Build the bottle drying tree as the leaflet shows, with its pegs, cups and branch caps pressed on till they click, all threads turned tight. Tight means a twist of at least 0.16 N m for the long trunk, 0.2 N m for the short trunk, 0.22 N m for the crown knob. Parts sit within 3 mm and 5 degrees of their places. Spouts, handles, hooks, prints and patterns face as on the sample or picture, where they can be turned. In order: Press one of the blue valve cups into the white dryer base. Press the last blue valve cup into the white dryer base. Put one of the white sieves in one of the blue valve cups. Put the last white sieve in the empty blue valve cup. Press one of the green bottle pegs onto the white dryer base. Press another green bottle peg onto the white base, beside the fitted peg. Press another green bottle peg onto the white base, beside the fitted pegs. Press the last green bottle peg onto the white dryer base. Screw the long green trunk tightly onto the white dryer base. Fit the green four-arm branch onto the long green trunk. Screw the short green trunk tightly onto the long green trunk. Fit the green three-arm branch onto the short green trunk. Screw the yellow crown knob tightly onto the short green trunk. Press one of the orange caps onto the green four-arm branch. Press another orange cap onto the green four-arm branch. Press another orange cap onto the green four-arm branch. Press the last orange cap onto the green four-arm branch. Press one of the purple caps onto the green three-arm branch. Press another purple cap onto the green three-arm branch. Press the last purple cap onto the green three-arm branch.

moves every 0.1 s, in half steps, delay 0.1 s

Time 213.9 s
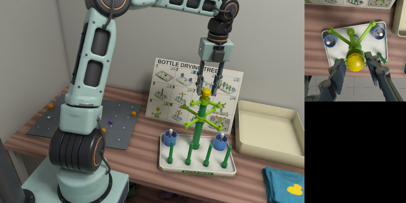C535 R556609433500600500597500526042e478529393

R500502500500394500500
R501502502500392500500
R500500500500394500500
R500500500500394500500e506498490
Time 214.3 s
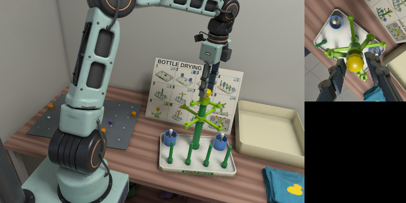C535 R556609433500600501547499588042e480528389

R500500500498396501500
R498500501498394501500
R502500499500396500500
R502500499500396500500
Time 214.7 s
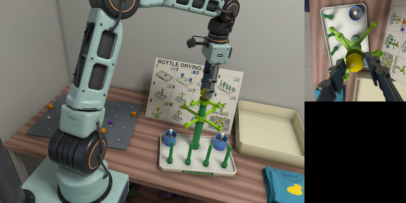C535 R556609433500600500469500595042e482527387

R500500500500394500500
R500500500500392500500
R500500500500394500500
R500502500498396501500
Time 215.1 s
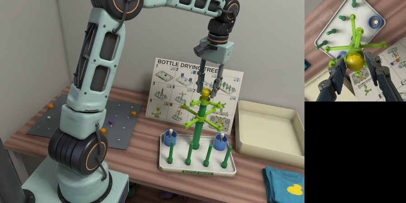C535 R556609432500600501410500544042e484527383

R498500501498394501500
R500500500500394500500
R500500500501392502500
R500500500500392500500
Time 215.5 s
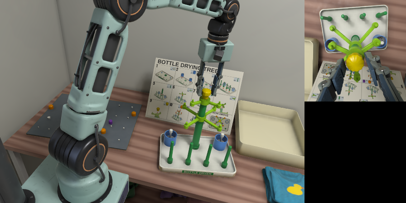C535 R556609433500600501406500465042e486526381

R500500500500402500500
R500500500500440500500
R500500500500480500500
hold
